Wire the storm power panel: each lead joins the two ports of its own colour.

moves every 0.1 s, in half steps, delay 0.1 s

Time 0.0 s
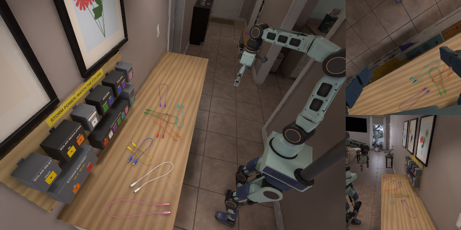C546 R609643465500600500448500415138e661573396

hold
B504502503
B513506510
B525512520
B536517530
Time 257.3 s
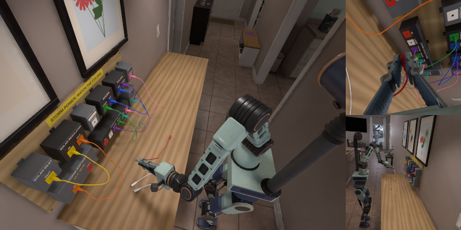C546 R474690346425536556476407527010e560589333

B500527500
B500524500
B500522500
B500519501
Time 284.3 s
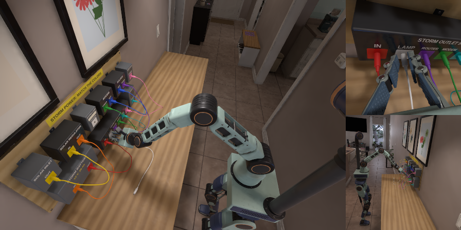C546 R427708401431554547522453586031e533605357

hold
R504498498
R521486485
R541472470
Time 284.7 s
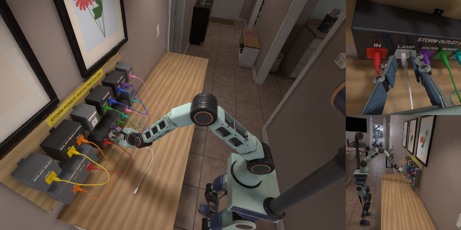C546 R428707400431554547522453586030e534603356

R554456448
R557450433500500500510
R555454425502492494500
R549468432503484486500
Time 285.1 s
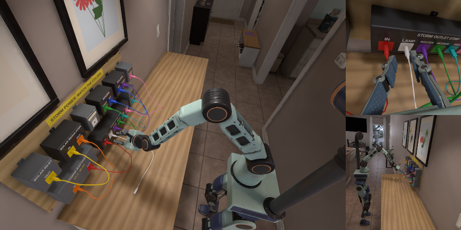C546 R440698388430554546520453586032e546592350

R542486444505470476500
R536502450506458466500
R532512457508452462500
R530514455508450462500
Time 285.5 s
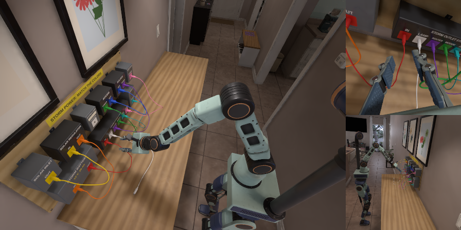C546 R449696376432566532488448585040e555585346

R528516457504450466500
R526516455499452470500
R528526461493456472500
R528532461487456477500
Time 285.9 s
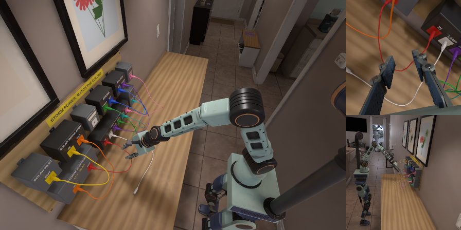C546 R455699366443581509446455571040e556585337

R526538465481460483500
R524542463475464487500
R522548461466468492500
R520552463460472496500
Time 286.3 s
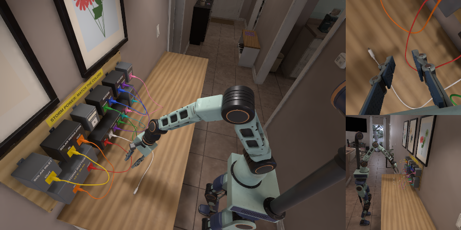C546 R460706358453587484424470558040e552587345

R518554465456474498500
R518558463452474498500
R516556465452476498500
R516558465456478498500
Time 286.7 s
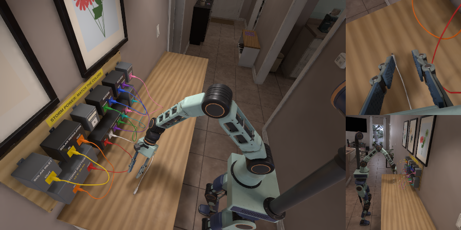C546 R465719349464574444411491546040e537603364

R509562468470486499500
R501564470484494501500
R499544480494498500500
hold
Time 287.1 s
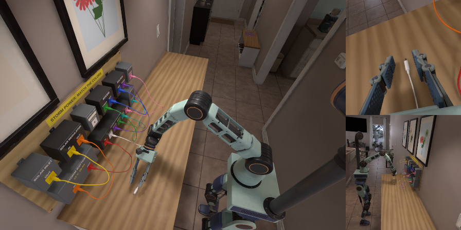C546 R466732342470562427407500538040e529617372

hold
hold
hold
R498522496500500500490
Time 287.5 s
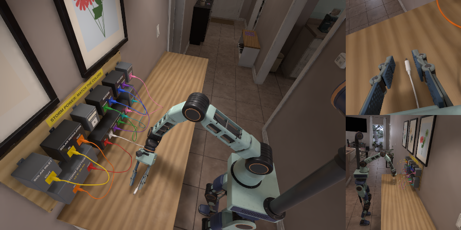C546 R466733342470562427408500538040e529617372

R496544494
R496550496
R500542498
R502532500
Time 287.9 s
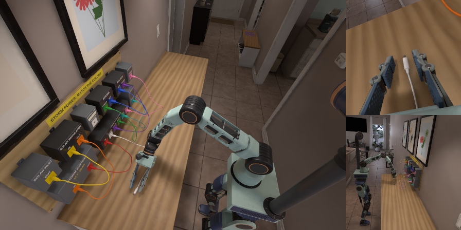C546 R465741342470562427407500538037e526624373

R500520500
R500512500
hold
hold
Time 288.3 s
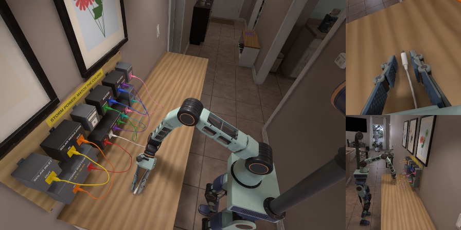C546 R465744342470561427408500538030e525626374

R500506500502500500470
hold
hold
hold
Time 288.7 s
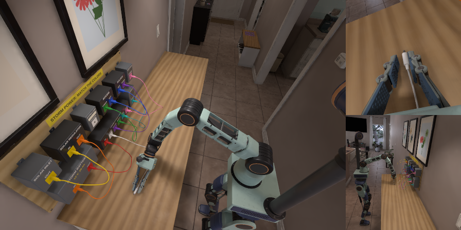C546 R466745341471561427407500538016e525626374

hold
hold
hold
hold
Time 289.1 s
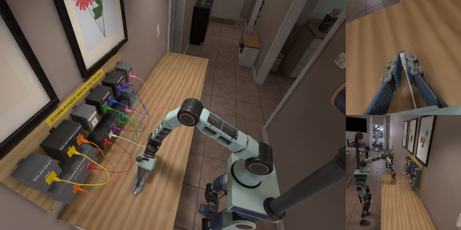C546 R466745341470561427407500538010e525626374

R496488502500502500500
R496460502
R494434506496506498500e519452487
R491424516492516494500
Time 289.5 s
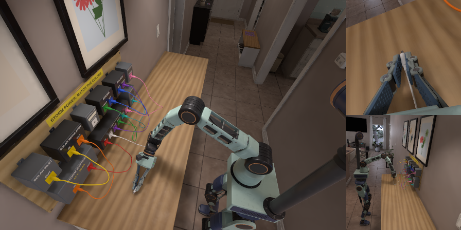C546 R465737342469561427409501540010e527620373

R483422527484528491500
R480418539478536491500
R478416543475540489500
R476414543475542489500
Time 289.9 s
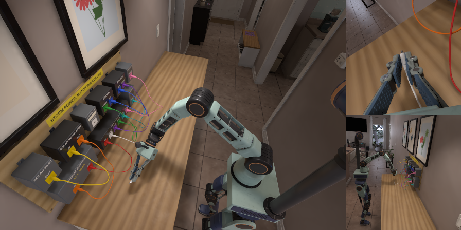C546 R461719350454553429423515561010e535610375

R476416539475542489500
R476416541475542489500
R476416543475542489500
R476416543475542489500
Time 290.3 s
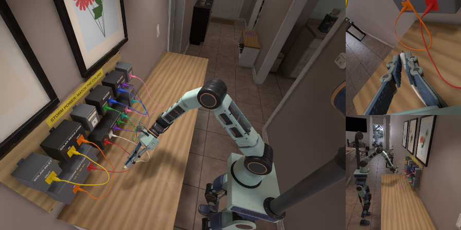C546 R455700359437546438448535578010e545599375

R476418543477542489500
R476418543477542489500
R474414543475542489500
R478418543475542489500
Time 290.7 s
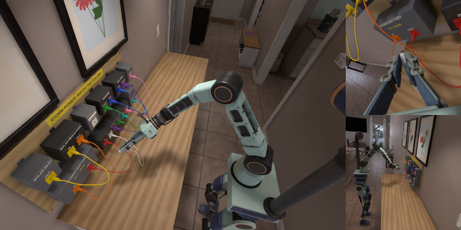C546 R450681369423542452478553582010e555589370

R476418543477542489500
R476414543477542487500
R472420541477540489500
R464438538482532493500
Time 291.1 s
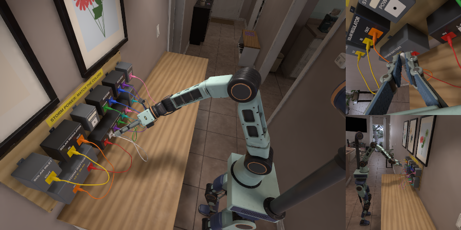C546 R445663378415543470508567574010e565582364

R447458534488522495500
R431480527494512498500
R441496517
R470502507
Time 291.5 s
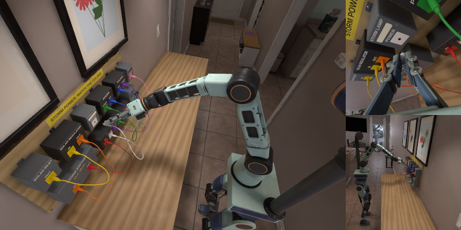C546 R432658384413544477518571568010e560584364

hold
hold
hold
hold
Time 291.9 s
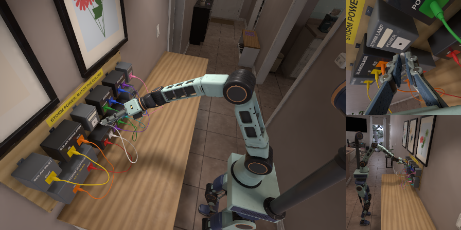C546 R431658384413543477517571568010e560585365

R486500501500500498500
R472502503e478514497
R474502503
R484500503
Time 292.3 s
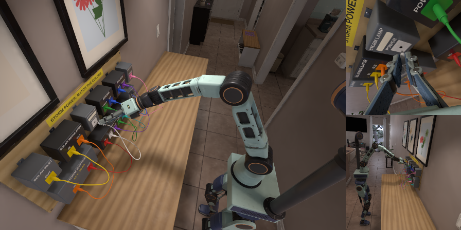C546 R428658385413544477518571568010e557586365

R490498504
R488500503
R486500503
R486500503
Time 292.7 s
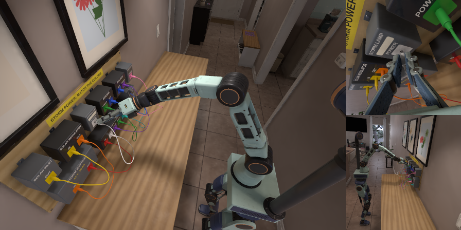C546 R425658385413544477518571568010e554588365

R482500505
R480502505
R476502505
R474502507
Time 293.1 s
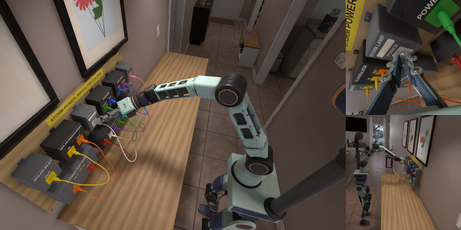C546 R423658386413544476518571568010e553589366

hold
R480502505
hold
hold
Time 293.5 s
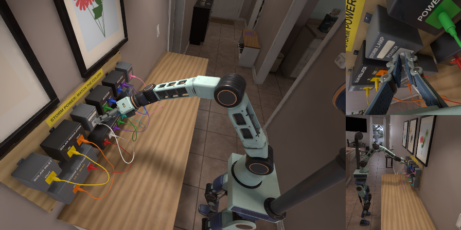C546 R423658386414545476518571568010e552590366

hold
hold
hold
hold
